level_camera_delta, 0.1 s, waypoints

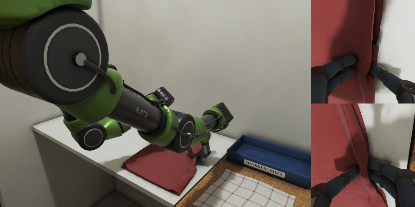R 163 570 890, -7 100 6, 79 9 -60, 13, tips 0 -15 143, 12 16 145, -12 15 145. L -1 568 1022, 11 99 -5, -77 12 63, 24, tips 0 19 144, 12 -22 146, -12 -22 147. Base. Camera 588, 0 34 94, 100 1 0

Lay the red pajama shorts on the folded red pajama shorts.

R498500503501500500511t500492504i500503501m500504501 L501504498498500499476t500478490i500519494m500520493 B500500500
